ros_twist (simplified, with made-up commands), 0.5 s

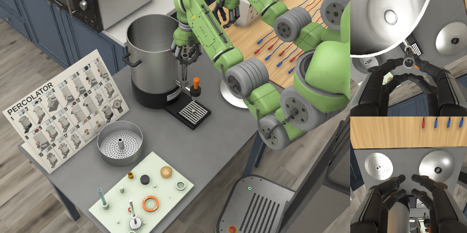R 494 -370 270, 0 0 -100, -97 26 0, 12, tips 19 -14 146, 18 14 147, -18 14 147, -18 -14 146. L 522 -53 319, 0 0 -100, -75 -67 0, 18, tips 19 18 146, 18 -17 146, -18 -6 143, -18 5 143. Base. Camera 137 813 1256, 26 -53 -81, -89 -45 1

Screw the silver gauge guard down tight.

right_twist: {linear: {x: 0.000, y: 0.000, z: 0.000}, angular: {x: 0.00, y: 0.00, z: 0.00}}
right_gripper: {position: 0.012}
right_thumb: {thumb_x: 0.000, thumb_y: 0.000, thumb_z: 0.000}
right_index: {index_x: 0.000, index_y: 0.000, index_z: 0.000}
right_middle: {middle_x: 0.000, middle_y: 0.000, middle_z: 0.000}
right_ring: {ring_x: 0.000, ring_y: 0.000, ring_z: 0.000}
left_twist: {linear: {x: 0.000, y: 0.001, z: 0.000}, angular: {x: 0.00, y: 0.01, z: -0.04}}
left_gripper: {position: 0.022}
left_thumb: {thumb_x: 0.001, thumb_y: 0.035, thumb_z: 0.014}
left_index: {index_x: 0.000, index_y: -0.052, index_z: 0.021}
left_middle: {middle_x: 0.000, middle_y: -0.030, middle_z: 0.014}
left_ring: {ring_x: 0.000, ring_y: 0.030, ring_z: 0.015}
cmd_vel: {linear: {x: 0.000, y: 0.000}, angular: {z: 0.000}}
